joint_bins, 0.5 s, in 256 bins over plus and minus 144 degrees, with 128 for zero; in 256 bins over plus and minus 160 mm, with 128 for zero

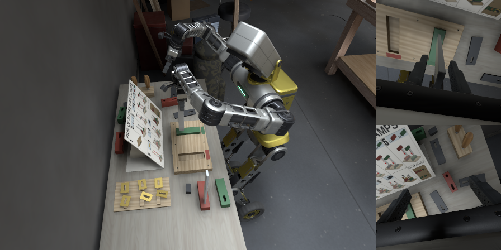R joints 126 79 -94 122 90 -101 -119, 385 -359 329, 40 -14 -91, -34 -94 0, 110. L joints 107 -6 -93 80 107 -88 -105, 370 -118 235, 1 0 -100, -19 -98 0, 40. Torso joints 365. Base. Camera 606 785 1102, -19 -65 -74, -96 29 -1

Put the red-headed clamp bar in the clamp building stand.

128 128 128 128 128 128 128 255 133 129 132 125 132 122 127 93 127 128 128 128
